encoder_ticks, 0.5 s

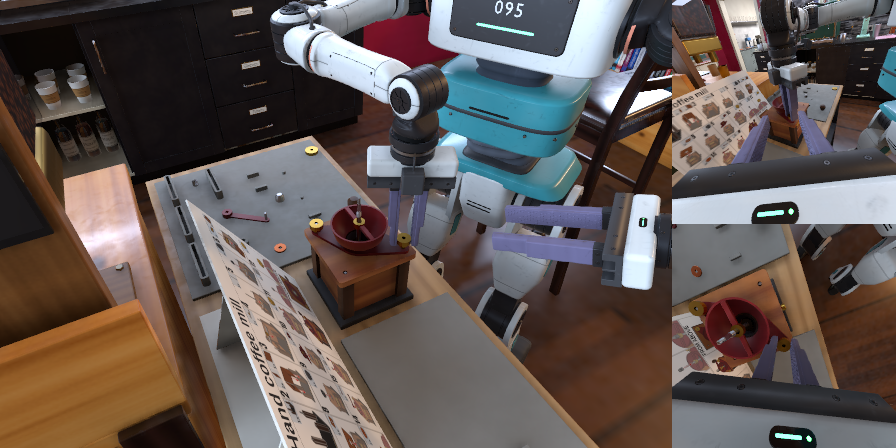R joints 86 11 -88 89 -94 91 -138, 439 5 935, 0 0 -100, -58 81 0, 24. L joints 41 73 -50 105 -33 55 -82, 435 163 1037, 13 -95 -29, -99 -13 -1, 54. Torso joints 386. Base. Camera 933 272 1455, -57 -48 -66, -62 78 -3
3027,2179,1043,3066,981,3083,482,24,2511,2874,1484,3248,1671,2668,1111,54,386,0,0,2048

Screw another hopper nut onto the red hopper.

3020,2180,1044,3065,973,3081,677,0,2512,2874,1484,3247,1671,2669,1111,54,386,0,0,2048
